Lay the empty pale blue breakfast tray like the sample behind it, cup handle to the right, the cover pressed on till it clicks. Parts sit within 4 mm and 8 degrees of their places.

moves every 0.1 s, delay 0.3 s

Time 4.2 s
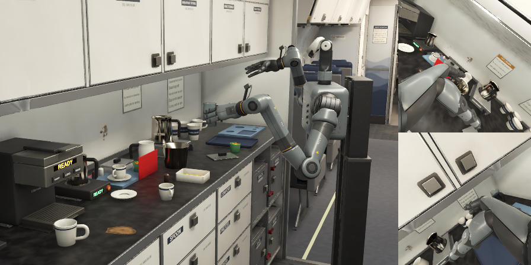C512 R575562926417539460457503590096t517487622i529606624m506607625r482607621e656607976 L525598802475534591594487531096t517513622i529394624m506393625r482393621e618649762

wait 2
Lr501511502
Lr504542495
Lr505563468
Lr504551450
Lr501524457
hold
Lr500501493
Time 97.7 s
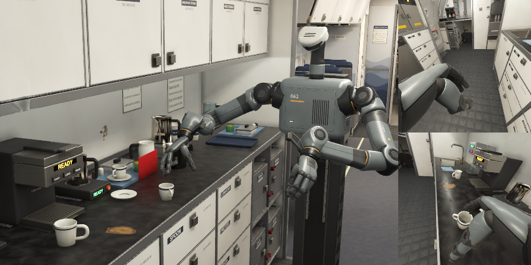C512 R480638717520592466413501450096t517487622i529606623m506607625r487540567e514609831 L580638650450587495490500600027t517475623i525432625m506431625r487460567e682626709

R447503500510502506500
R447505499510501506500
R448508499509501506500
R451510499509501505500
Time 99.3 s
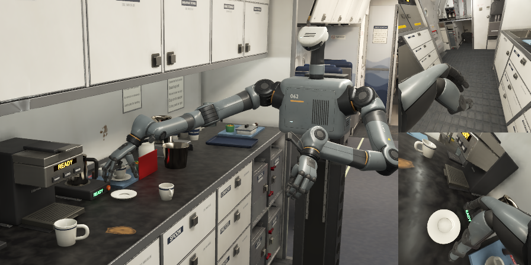C512 R430646716502600496412500453096t517487622i529606623m506607625r487540567e511599797 L579638650450587496490500600027t517475623i525432625m506431625r487460567e682626709

R508520479
R507520481
R505518489
R502515497
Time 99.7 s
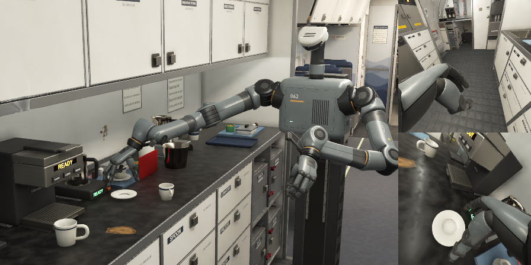C512 R432651711502600496412500453096t517487622i529606623m506607625r487540567e513601791 L579638650450587496490500600027t517475623i525432625m506431625r487460567e682626709

R500512501
R500510500
R500506499
R500502499t500503501i500498501m500497500
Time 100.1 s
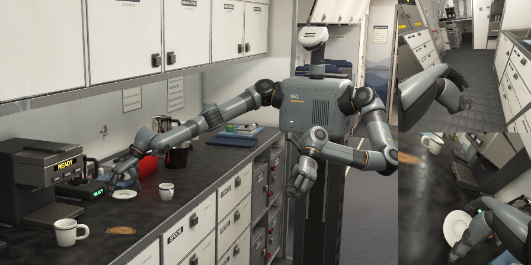C512 R433658708502600496412500453096t517487622i529606623m506607625r487540567e515602787 L580638650450587496490500600027t517475623i525432625m506431625r487460567e682626709

Rt500505501i500496501m500495500
R500501501t500505501m500495500
Rt500499500m500495500
Rm500495500
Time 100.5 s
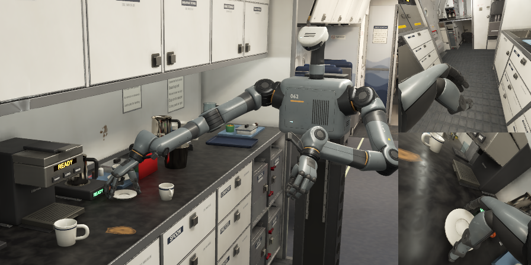C512 R433660708502600496411500453096t517489623i529604624m506604625r487540567e516602786 L580638650450587496490500600027t517475623i525432625m506431625r487460567e682626709

Rm500495500
Rt500507502i500497501m500499500
Rt500514503i500495501m500499500r500500499
Rt500518504i500493502m500496501r500500497
R501498500t500518503i499492502m500493501
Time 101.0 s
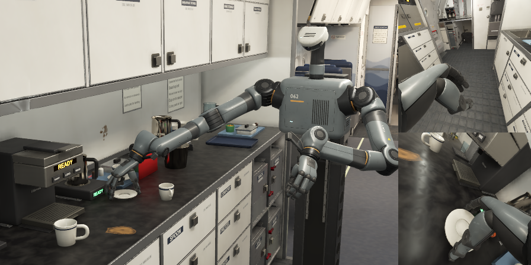C512 R433660708502600496411500453095t517489623i529602625m506599624r487540567e516602786 L580638650450587496490500600027t517475623i525432625m506431625r487460567e682626709

R502491500i499491502r500500497
R504482499t501515502i499490502m500492500r500500497
R510469498500502500500r500500497
R518459497500503500500e490493522
R523453497500504500500t501515503i499492502r500500497
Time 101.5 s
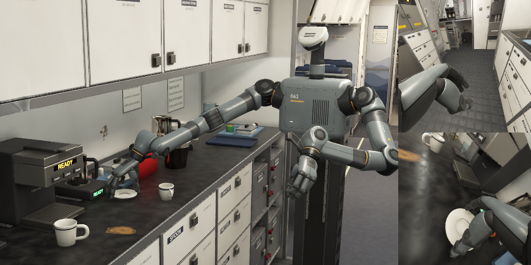C512 R433658708502600496412500453092t516493623i529602624m506600625r487541563e515602788 L579638650450587496490500600027t517475623i525432625m506431625r487460567e682626709

R526452496500504500500
R529455494500504500500
R534459494500504499500r500501498
R542473497500504499500
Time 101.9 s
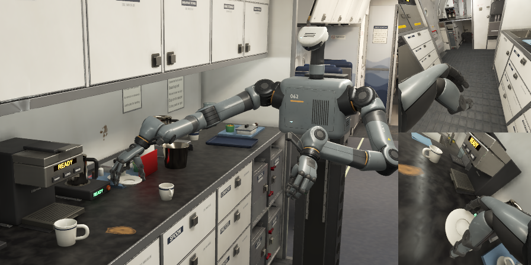C512 R441641707501600496409500458092t516492623i529601625m506599625r487541560e511600796 L579638650450587496490500600027t517475623i525432625m506431625r487460567e682626709

R547487503500504500500
R541497521500504500500r500501499e498507530
R530499538500504499500e497503544
R526500547500504498500
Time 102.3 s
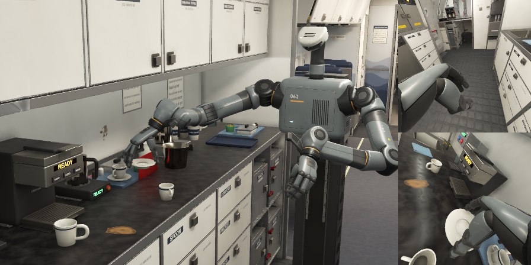C512 R457626705501600496407499463092t516492623i529601625m506599625r487541557e510600802 L580638650450587496490500600027t517475623i525432625m506431625r487460567e682626709

R528500547501504499500
R534500542501504499500
R541501535501503499500
R545501528501503499500
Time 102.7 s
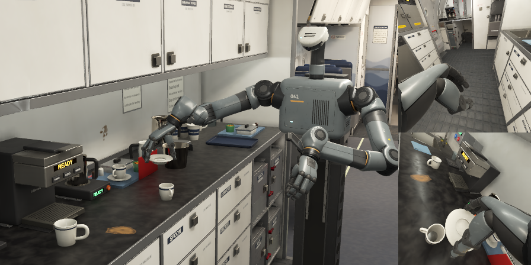C512 R470626721501600495405499469092t516492623i529601625m506599625r486542557e510601821 L579638650450587496491500600027t517475623i525432625m506431625r487460567e681626709

R545500524501504499500
R537500519
R527501514500502499500e504500511
R515501507
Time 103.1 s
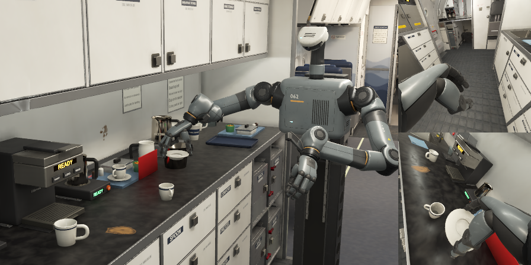C512 R487626736500600495404499474092t516492623i529601625m506599625r486542557e512603834 L580638650450587496491500600027t517475623i525432625m506431625r487460567e681626709

hold
hold
hold
hold
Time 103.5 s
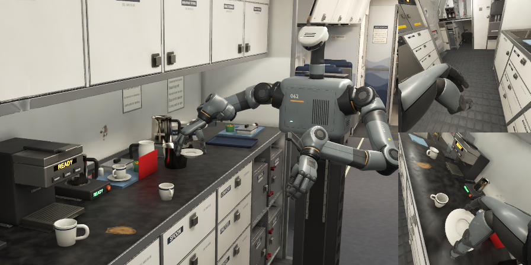C512 R497626741500600495403499476092t516492623i529601625m506599625r486542557e513603837 L580638650450587496490500600027t517475623i525432625m506431625r487460567e682625709

B497500494
B492500484
Rt502515503r500501500 B487500471
R500499504 L499498503 B482501459
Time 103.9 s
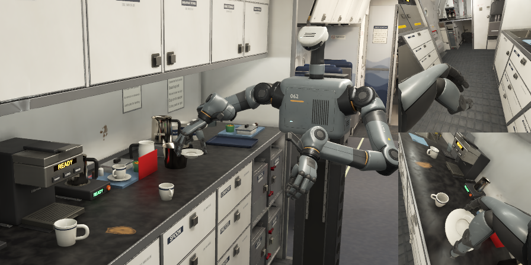C512 R497626741501600495403500476092t516492623i529601625m506599625r486542557e514603838 L579638650450587496490500600027t517475623i525432625m506431625r487460567e681626709

R500499505500501500500 B477501449
B473501441
L501499502 B470502436
R501498500 L501499501 B467502429
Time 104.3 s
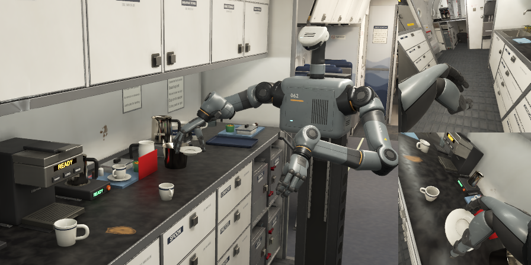C512 R494626760501600496401500486092t517492623i529602625m506599625r486543556e522603858 L567638661450587501500499600027t517475623i525432625m506431625r487460567e673626710

R501498501 B465502425
B464502424
B464503421
Rt500515503 B464503422
